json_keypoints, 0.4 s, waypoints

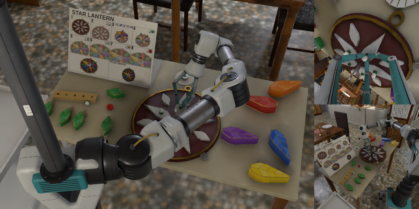R 501 -404 40, -35 37 -86, -38 -90 -23, 15, tips 0 -16 199, 8 4 198, -14 9 199. Base. Camera -511 -263 1304, 63 -2 -78, -8 -100 -4
{"arm": {"points": [542.8, -448.2, 143.4, 507.7, -388.0, 44.1, 494.3, -419.8, 36.0], "thumb": [0.0, -16.5, 199.4], "index": [8.5, 4.3, 198.2], "middle": [-13.6, 8.9, 199.2]}, "base": [0.0, 0.0, 0.000]}

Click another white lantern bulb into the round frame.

{"arm": {"points": [542.3, -447.4, 144.2, 509.2, -382.8, 46.0, 492.0, -423.3, 35.5], "thumb": [0.0, -18.7, 199.3], "index": [15.5, 8.3, 199.2], "middle": [-16.1, 9.6, 199.2]}, "base": [-0.1, 0.1, -0.001]}
